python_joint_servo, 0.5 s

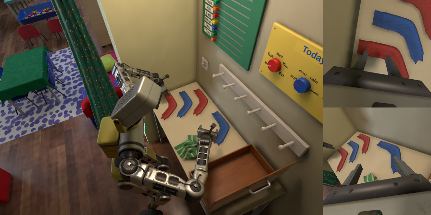R joints 79 24 -98 95 -106 22 -167, 482 106 202, 27 79 -55, 92 -39 -10, 90. L joints 75 118 -111 107 81 -34 12, 234 580 97, 35 11 -93, 32 -95 1, 50. Torso joints 396. Base. Camera 288 -614 1284, -7 66 -75, 99 -4 -12
right.servo_j([1.384, 0.410, -1.707, 1.659, -1.849, 0.387, -2.917])
right.gripper.move(0.090)
left.servo_j([1.317, 2.053, -1.935, 1.874, 1.422, -0.600, 0.204])
left.gripper.move(0.050)
torso.move(0.396)
base.move(0.000, 0.000, 0.000)

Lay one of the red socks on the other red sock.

right.servo_j([1.643, 0.145, -2.195, 1.475, -1.708, -0.109, -2.855])
left.servo_j([1.377, 1.972, -2.068, 1.693, 1.551, -0.510, 0.042])
torso.move(0.398)
